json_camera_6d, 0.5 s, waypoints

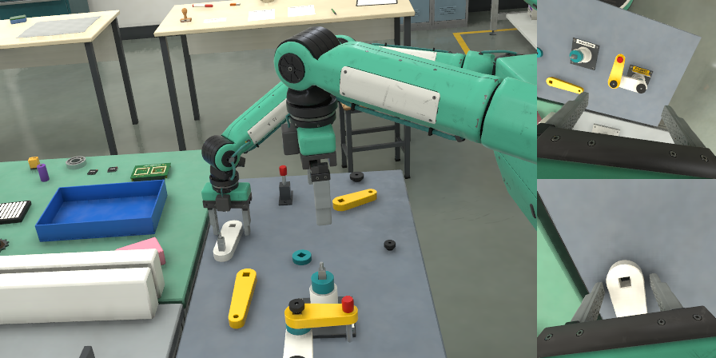R -91 124 1641, 9 88 46, 98 0 -20, 68. L 74 24 978, 10 88 47, 5 47 -88, 110. Base. Camera 888, -10 -88 -47
{"right": {"position": [-0.091, 0.124, 1.641], "rotation": [0.178, -0.474, 0.862, 0.979, 0.001, -0.202], "gripper": 0.068}, "left": {"position": [0.074, 0.024, 0.978], "rotation": [0.994, -0.111, -0.008, 0.045, 0.469, -0.882], "gripper": 0.110}, "base": [0.000, 0.000, 0.000]}

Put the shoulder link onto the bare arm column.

{"right": {"position": [-0.091, 0.123, 1.641], "rotation": [0.172, -0.476, 0.863, 0.981, 0.001, -0.195], "gripper": 0.039}, "left": {"position": [0.074, 0.023, 0.977], "rotation": [0.994, -0.108, -0.007, 0.045, 0.464, -0.885], "gripper": 0.110}, "base": [0.000, 0.001, 0.000]}
